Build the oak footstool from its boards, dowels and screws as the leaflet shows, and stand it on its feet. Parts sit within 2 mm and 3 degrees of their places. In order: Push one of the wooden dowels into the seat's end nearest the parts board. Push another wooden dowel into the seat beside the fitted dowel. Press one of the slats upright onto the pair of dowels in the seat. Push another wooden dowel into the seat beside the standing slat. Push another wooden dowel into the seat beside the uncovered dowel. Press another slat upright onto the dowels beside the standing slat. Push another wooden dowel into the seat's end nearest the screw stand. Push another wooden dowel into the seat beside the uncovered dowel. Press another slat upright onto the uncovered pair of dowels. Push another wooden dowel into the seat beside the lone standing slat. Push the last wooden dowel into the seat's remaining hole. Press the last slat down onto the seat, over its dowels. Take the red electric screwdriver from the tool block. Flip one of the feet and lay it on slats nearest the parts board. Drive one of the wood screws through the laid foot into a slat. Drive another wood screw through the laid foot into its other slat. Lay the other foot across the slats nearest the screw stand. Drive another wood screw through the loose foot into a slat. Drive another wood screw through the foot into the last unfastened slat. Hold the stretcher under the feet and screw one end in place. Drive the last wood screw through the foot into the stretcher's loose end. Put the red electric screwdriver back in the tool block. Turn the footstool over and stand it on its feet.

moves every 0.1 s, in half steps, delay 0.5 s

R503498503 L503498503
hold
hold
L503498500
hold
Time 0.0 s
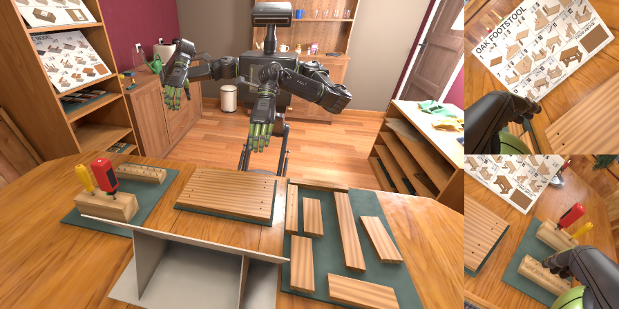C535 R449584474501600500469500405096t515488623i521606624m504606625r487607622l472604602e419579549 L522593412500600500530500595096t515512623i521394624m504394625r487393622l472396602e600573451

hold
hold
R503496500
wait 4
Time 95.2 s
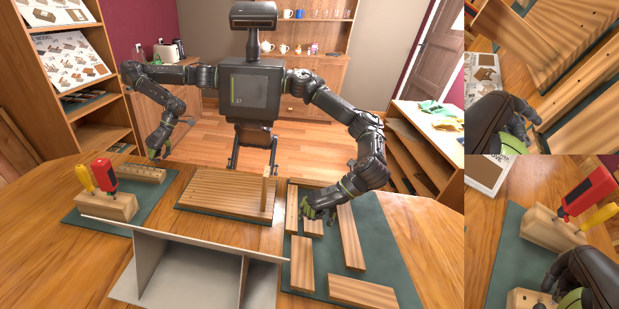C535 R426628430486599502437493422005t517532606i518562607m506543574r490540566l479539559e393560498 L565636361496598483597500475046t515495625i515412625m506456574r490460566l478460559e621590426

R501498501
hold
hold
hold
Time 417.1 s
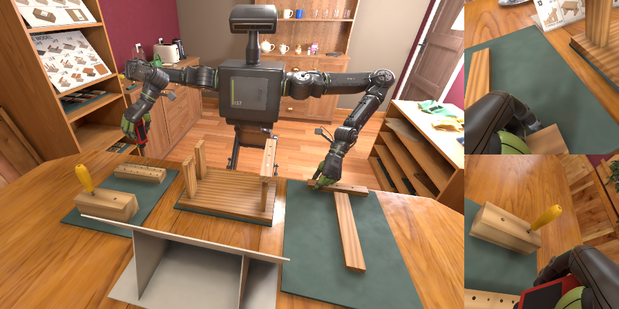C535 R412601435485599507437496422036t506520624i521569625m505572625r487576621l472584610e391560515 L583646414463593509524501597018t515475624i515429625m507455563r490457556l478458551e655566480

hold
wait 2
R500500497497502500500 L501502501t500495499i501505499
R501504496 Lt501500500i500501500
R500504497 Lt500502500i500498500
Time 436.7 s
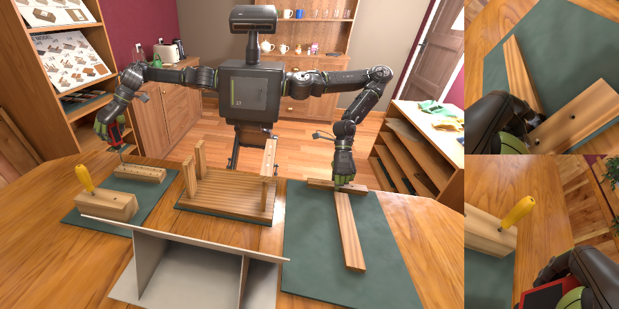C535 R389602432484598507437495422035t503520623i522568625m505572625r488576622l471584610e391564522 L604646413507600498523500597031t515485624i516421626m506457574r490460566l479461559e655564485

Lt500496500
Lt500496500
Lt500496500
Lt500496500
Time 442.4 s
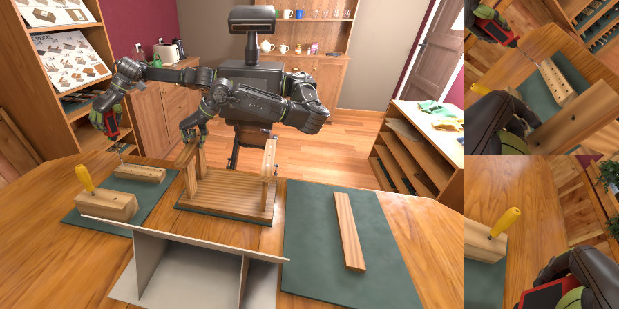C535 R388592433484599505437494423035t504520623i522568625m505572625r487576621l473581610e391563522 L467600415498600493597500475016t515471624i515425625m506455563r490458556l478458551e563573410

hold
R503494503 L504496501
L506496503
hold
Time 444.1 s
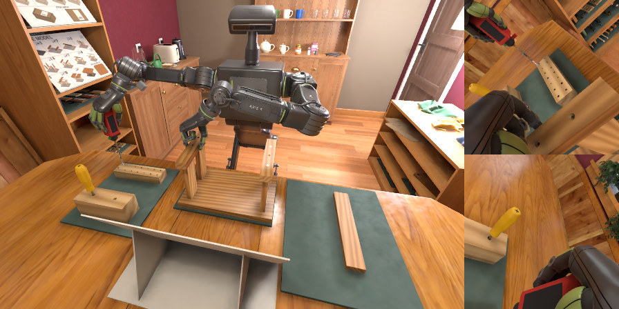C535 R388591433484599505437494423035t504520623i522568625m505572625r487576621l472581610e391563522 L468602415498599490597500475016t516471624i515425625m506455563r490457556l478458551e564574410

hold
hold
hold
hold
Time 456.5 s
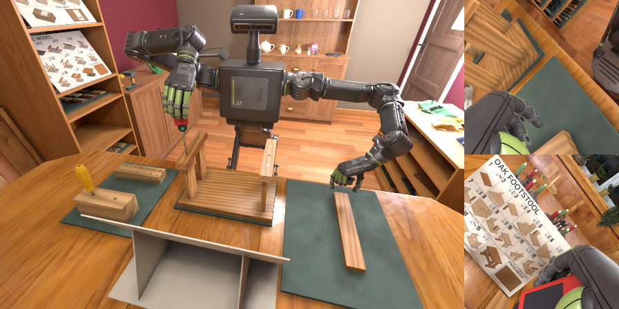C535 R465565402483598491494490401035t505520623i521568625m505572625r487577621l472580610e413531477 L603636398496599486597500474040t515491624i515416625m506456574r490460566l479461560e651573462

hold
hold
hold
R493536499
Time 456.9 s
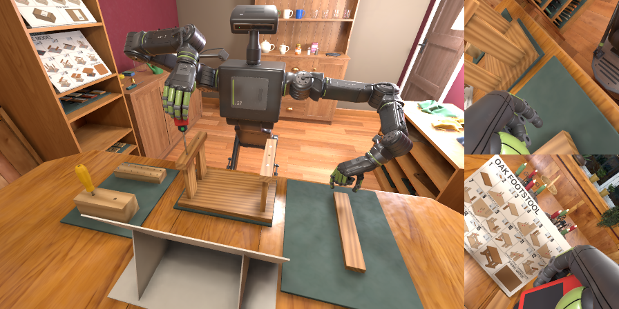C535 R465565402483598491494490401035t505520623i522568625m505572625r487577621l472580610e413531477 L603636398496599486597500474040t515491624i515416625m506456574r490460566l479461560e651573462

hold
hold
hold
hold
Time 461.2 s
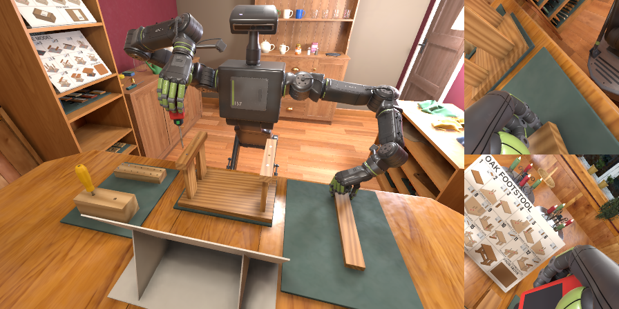C535 R460559402483598496485494401035t503520623i521568625m504572626r488576622l473580609e413528480 L603644400497599490597500474029t515485624i515425625m507456566r491460558l479460553e651574462

R421546546501514501500e458544554 L487442590521500495500r500498499l500499500e506472547
R424550546501514501500e459550555 L487442590521500495500
R425550545499514501500e464552559 L487442590521500495500
R424550544499512501500e469554562 L489444588521500495500
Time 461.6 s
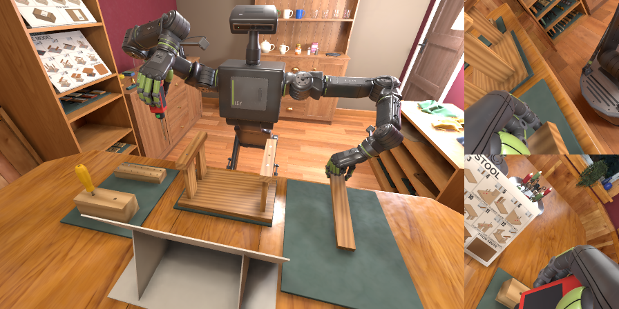C535 R442559412482598502462495408035t502520623i521568625m504572626r488576622l473580609e406532490 L601631415501600501597500474030t515485625i514425625m507456563r490459557l478459551e654565472

R424550544500512500500 L489444588521500495500
R425550545500512500500 L489444585521500495500
R426550543501512501500 L485438566514500497500
R425550542501514501500 L483428530
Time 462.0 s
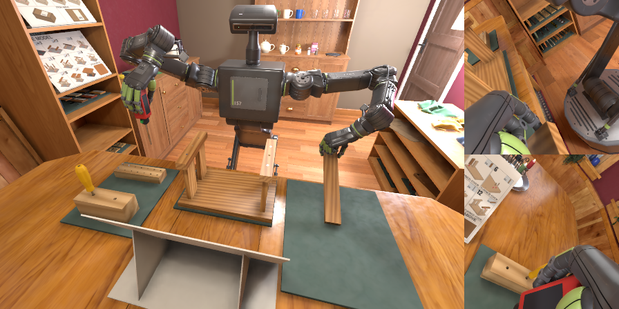C535 R424571422482598505452495412035t502520623i522568625m506572626r488577622l471579609e397543502 L598619436505598517597500474030t515485625i514425625m506455563r490457556l478458551e655558483

R430552536500512500500 L480426487494500503500
R444556527500508500500t503531491l501499500 L481432447483500506500t500488499
R461556515 L480436421479500508500
R479548505501502501500 L479442414480500506500
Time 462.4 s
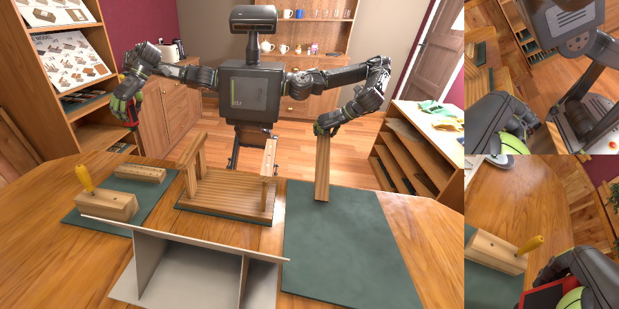C535 R408582432483598506444495417035t502520623i522568625m506572626r488577622l471579609e392556516 L596607455509595530597499474030t515485625i514425625m506455563r490457556l478458551e653552493

R490536502 L476452409485500505500
L474464402
L474476399t499489498e451590345
R500496497 L472484395e433568358
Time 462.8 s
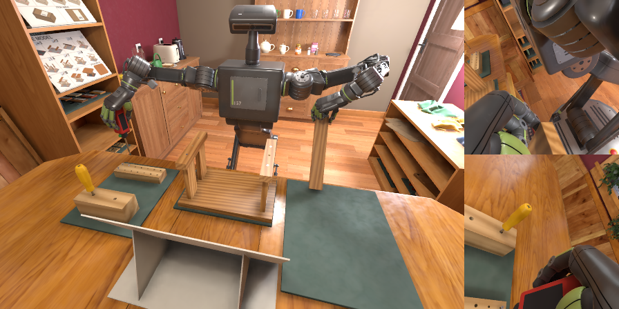C535 R393595439484598507438495422035t502520623i522568625m506572626r488577622l472579609e392567527 L592591450506597523597500474030t515485625i514425625m506455563r490457556l478458551e654557485

L471492396e431540386
L470500398e436510410
L473506398496502499500e450486437
L476510400e456468448
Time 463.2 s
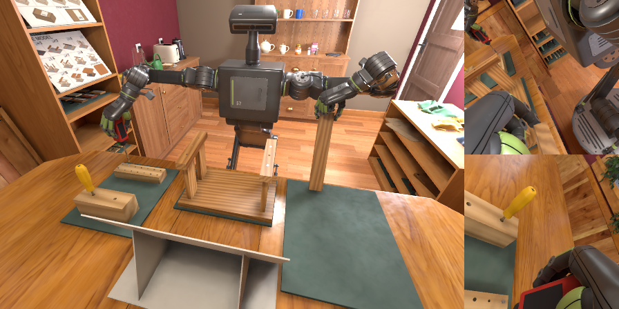C535 R391602440483598508437495422035t502520623i522568625m506572626r488577622l472579609e392568528 L586581430503599515597501474030t515485625i515425625m506455563r490457556l478458551e649574456

L477518402492500500500e460470457
Rt504531491 L477524402487500502500e458482460
L477532405483500503500
L479538406480500503500
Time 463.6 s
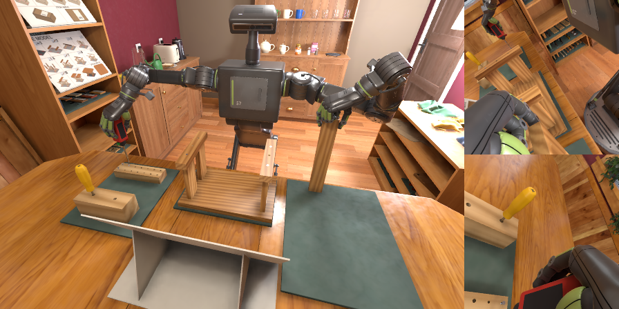C535 R391602440483598508437495422035t502520623i522568625m506572626r488577622l472579609e392568528 L580579407503599515597501474030t514485624i515425625m506455563r490457556l478458551e635577435

L480546413480500503500
L482554417480500503500
L482564420479500505500
L483570424479500505500t502488499i501509499
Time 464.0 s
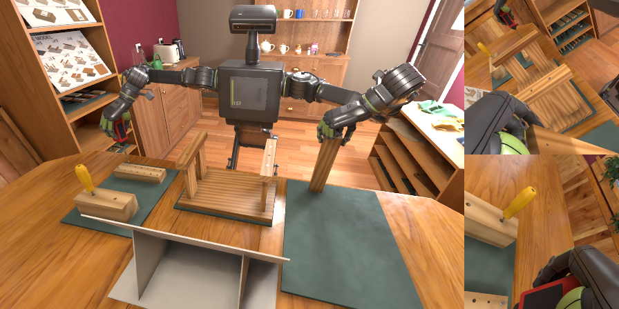C535 R391602440483598508437495422035t502520623i522568625m506572626r488577622l472579609e392568528 L574583385502600510596501474030t513485624i515425625m506455563r490457556l478458551e625573425

L486576430479500505500
L489582438477500504500
L493588446477500504500
L493592452479500505500
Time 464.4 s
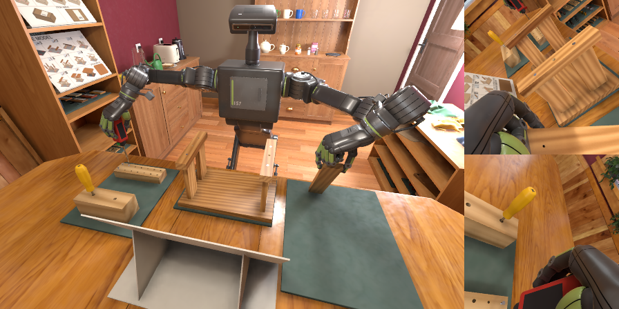C535 R391602440483598508437495422035t503520623i522568625m506572626r488577622l472579609e392568528 L568594365499600498596501474030t513485624i515425625m506455563r490457556l478458551e615576419

L494596459479500505500
L499598469480498503500
L499594480480500503500
L502582489483500503500
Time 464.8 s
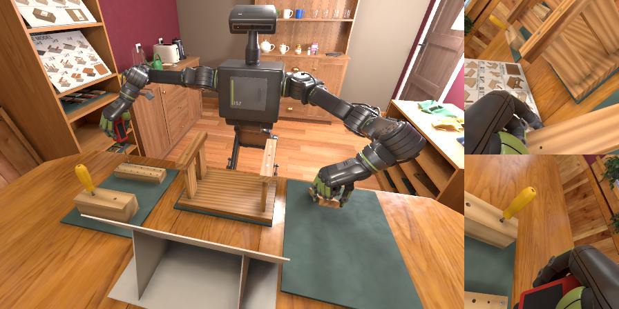C535 R391602440483598508437495422035t503520623i522568625m506572626r488577622l472579609e392568528 L564611350495599484596501474030t514485624i515424625m506455563r490457556l478458551e609582416

L504566496486500503500
L503552500487500502500e509526514
L503534503e507514510
L503514503e503504506
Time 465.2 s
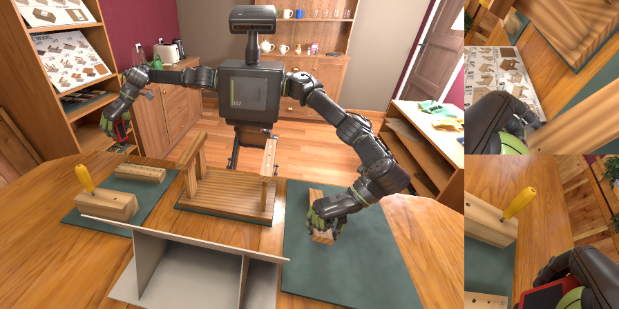C535 R391602440483598508437495422035t503520623i522568625m506572626r488577622l472579609e392568528 L562632341491595471597501474030t514485624i515424625m506455563r490457556l478458551e606592417

hold
hold
L503502500500500500500
hold
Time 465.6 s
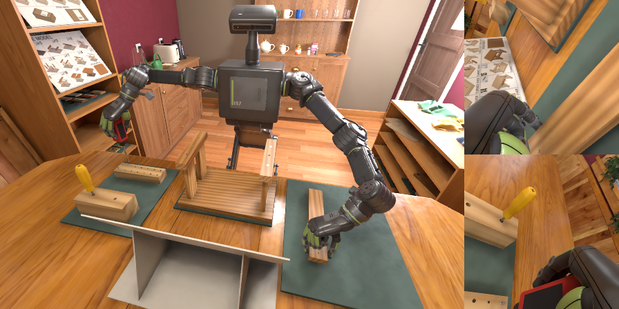C535 R391602440483598508438495422035t503520623i522568625m506572626r488577622l472579609e392568528 L562646339490592462597500474030t514485624i515424625m506455563r490457556l478458551e607598420

Rt505531491i498486496m499490497l502499500
hold
hold
R506494500
Rr501496499l499501500
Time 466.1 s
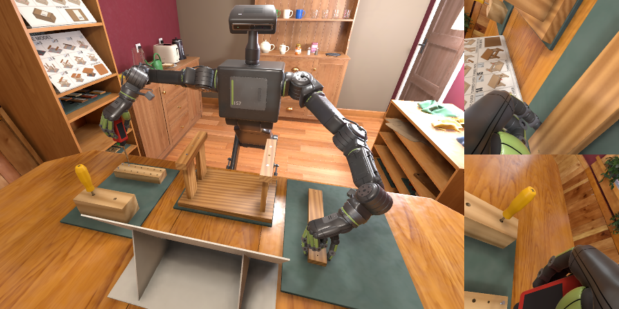C535 R391602440483598508437495422035t503520623i522568625m506572626r488577622l472579609e392568528 L562647339489592462597500474030t514485624i515424625m506455563r490457556l478458551e607598420

hold
hold
R502498504494500500500 Lt501495499i501505499
R500500506492500500500 Lt500499500i500500501
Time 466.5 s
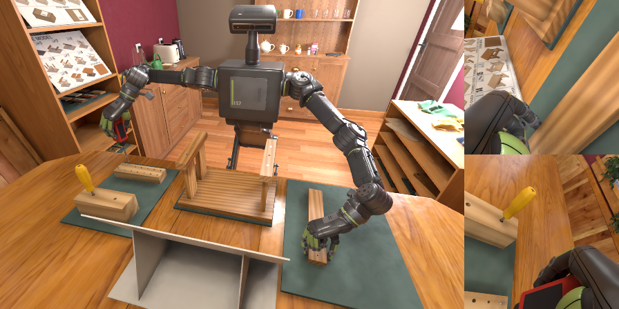C535 R391602440483598508437495422035t503520623i521568625m505572626r488577622l474578609e392568528 L562647339489592462597500474030t514485624i515424625m506455563r490457556l478458551e607598420

R500502506 Lt500502500i500498500
R500502503 L503498503t500504500i500496500
R499502501 L504478504t500509500i500489499m500501503r500501502l500501501
R499502501 L506454508504500498500i500489500m500500506r500504503l501502505
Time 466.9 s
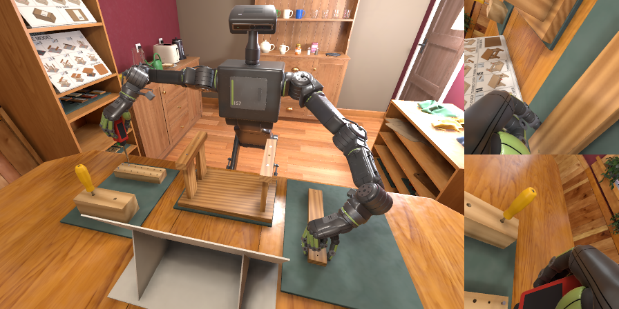C535 R391602440483598506438494422035t503520623i521568625m505572626r488576621l472579609e392569529 L562647339489592462597500474030t514485624i515424625m506455563r490457556l478458551e607598420

R500502503 L512448528515500495500t500504500i500494500m500500506r500501505l500501503
R502502504 L516460550525500494500t501500500i501500500m500500506r500501503l501502503
R503504503 L519470559531500490500m500501505r500499505l501502503
R501506501 L520476560534502490500i500501500m500501504
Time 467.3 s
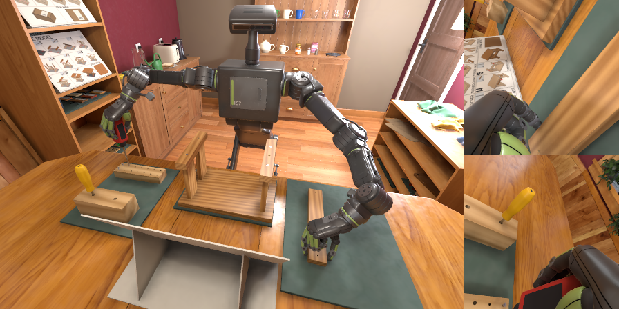C535 R391603440483598504438493422035t503520623i521568625m505572626r488576621l472579609e392570531 L562645340490592462597500474037t514490624i515419625m506456564r490457556l478458551e608598420

R500504500 L520480560534502490500r500499503l500500502
R501500501 L518480560534500490500r500500502l500500501
R501486501 L518478560535500492500l500500501
R500468503 L518478560535502492500r500501501l500500501
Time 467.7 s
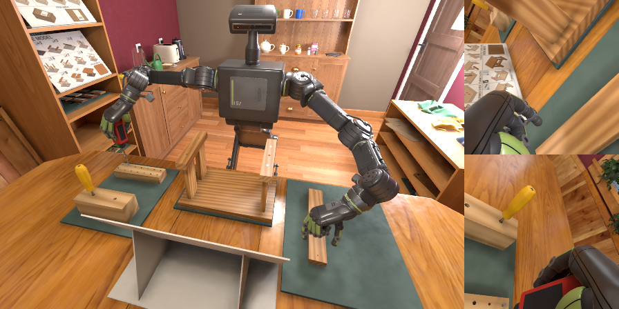C535 R391605440483598504438492422035t503520623i521568625m505572626r488576621l472579609e392570531 L565637349494597477597500474043t515493624i515414625m507456572r490459561l479461556e612594421

R500454503 L519480562534502490500r500501501e513486504
R503450503 L520490557531500490500e513490504
R503448503 L517514543522500494500e506508505
R503450500 L508536527514500497500e499518504
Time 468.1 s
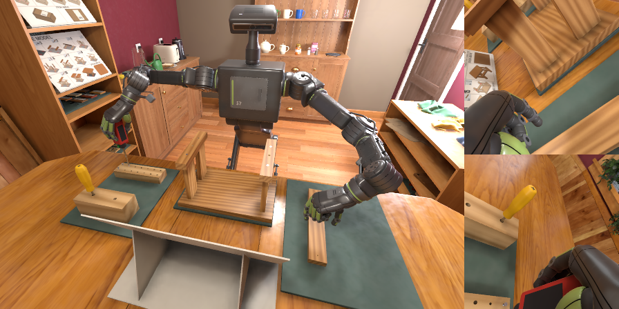C535 R391604440483598504438493422035t503520623i521568625m505572626r488576621l472579609e392570531 L569633363501600502596500473043t515493624i515414625m506457574r490459565l479462558e614592421

R503468500 L503530511507500498500
R501488501t504531491r499497500l500499500
hold
hold
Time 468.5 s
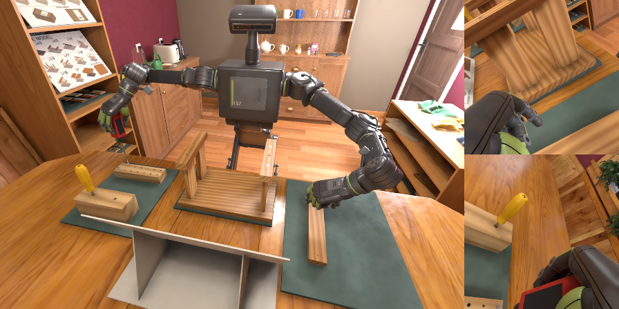C535 R390595440483599504437493422035t503520623i521568625m505572626r488576621l472579609e392568529 L573632375507597523596500472043t515493624i515414625m506457574r490460566l478462559e617591423

hold
hold
L504500501
hold
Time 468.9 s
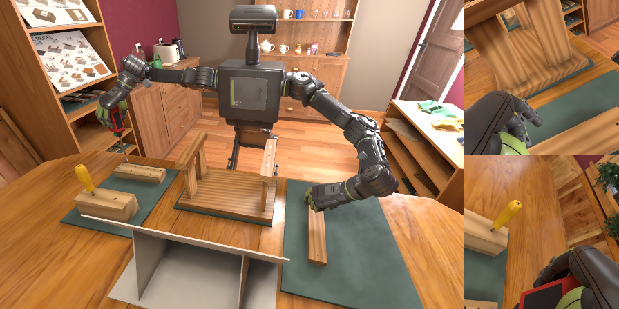C535 R390591440483599504437493422035t503520623i521568625m505572626r487577622l472578609e392567528 L573636376508596526596500472043t515493624i515414625m506457574r490460566l478462559e617592423

hold
hold
Li500499500m500500501
Lt500504501i501494501m499499512r500501505l501500502
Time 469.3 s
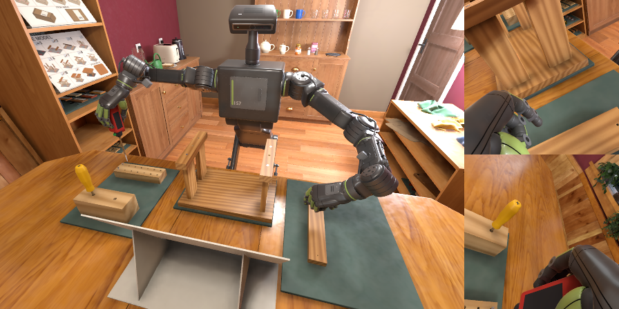C535 R390591440483599504437493422035t503520623i521568625m505572626r487577622l472578609e392567528 L573636376508596526596500472043t515493624i515414625m506457574r490460566l478462559e617592423

Lt500511501i504487501m498488533r499499525l502503512
Lt500516499i505485499m498458546r496474550l499490539
Lt500514498i505488498m499446537r497443548l493457546
Lm500457515r499442527l491437528
Rt503531491r501496499l500499500 Lm500474502r501466506l495451505
Lr501484498l499476494
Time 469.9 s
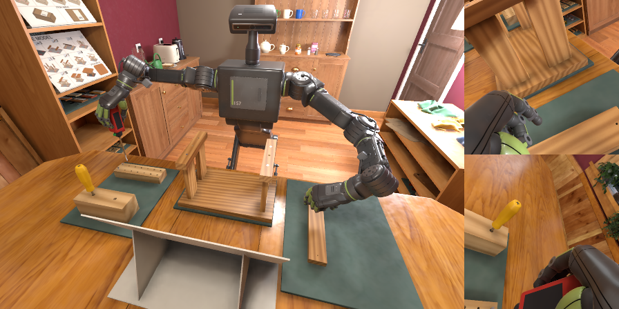C535 R390591440483599504437493422035t503520623i521568625m505572626r487577622l472578609e392567528 L573636376508596526596500472053t515498625i516406626m506456590r490462575l480463563e617592423

Lr500491498l501491496
Ll500495497
hold
hold
